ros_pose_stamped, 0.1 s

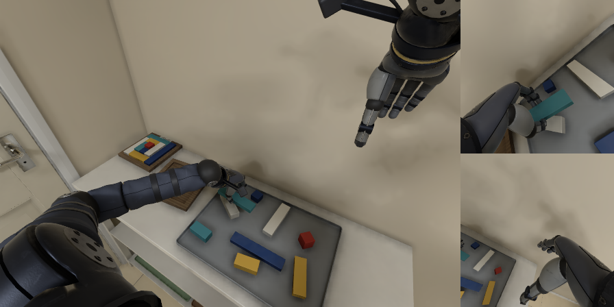R 506 55 1302, 0 0 -100, 100 0 0, 96, tips 15 -12 123, 21 106 124, 4 106 125, -13 107 122, -28 104 102. L 528 340 884, 2 0 -100, -100 -1 -2, 31, tips 15 -25 124, 23 -71 125, 6 -71 125, -10 -43 56, -22 -42 51. Base. Camera 118 52 1492, 62 47 -64, 60 -80 0
right_pose: {position: {x: 0.5060, y: 0.0551, z: 1.3022}, orientation: {x: -0.707, y: -0.707, z: 0.001, w: 0.001}}
right_gripper: {position: 0.0960}
right_thumb: {thumb_x: 0.0149, thumb_y: -0.0120, thumb_z: 0.1231}
right_index: {index_x: 0.0211, index_y: 0.1056, index_z: 0.1242}
right_middle: {middle_x: 0.0039, middle_y: 0.1063, middle_z: 0.1253}
right_ring: {ring_x: -0.0125, ring_y: 0.1067, ring_z: 0.1216}
right_little: {little_x: -0.0282, little_y: 0.1043, little_z: 0.1022}
left_pose: {position: {x: 0.5278, y: 0.3401, z: 0.8844}, orientation: {x: -0.710, y: 0.704, z: -0.009, w: 0.007}}
left_gripper: {position: 0.0313}
left_thumb: {thumb_x: 0.0150, thumb_y: -0.0248, thumb_z: 0.1240}
left_index: {index_x: 0.0233, index_y: -0.0708, index_z: 0.1252}
left_middle: {middle_x: 0.0060, middle_y: -0.0713, middle_z: 0.1249}
left_ring: {ring_x: -0.0100, ring_y: -0.0425, ring_z: 0.0559}
left_little: {little_x: -0.0218, little_y: -0.0417, little_z: 0.0505}
base: {forward: 0.0000, left: 0.0000, turn_left: 0.000}

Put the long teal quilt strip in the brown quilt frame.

right_pose: {position: {x: 0.5060, y: 0.0548, z: 1.3023}, orientation: {x: -0.707, y: -0.707, z: 0.000, w: 0.000}}
left_pose: {position: {x: 0.5075, y: 0.3901, z: 0.8840}, orientation: {x: -0.725, y: 0.688, z: -0.004, w: 0.007}}
left_gripper: {position: 0.0166}
left_thumb: {thumb_x: 0.0162, thumb_y: -0.0344, thumb_z: 0.1224}
left_index: {index_x: 0.0230, index_y: -0.0654, index_z: 0.1241}
left_middle: {middle_x: 0.0058, middle_y: -0.0664, middle_z: 0.1230}
left_ring: {ring_x: -0.0101, ring_y: -0.0428, ring_z: 0.0557}
left_little: {little_x: -0.0213, little_y: -0.0413, little_z: 0.0514}
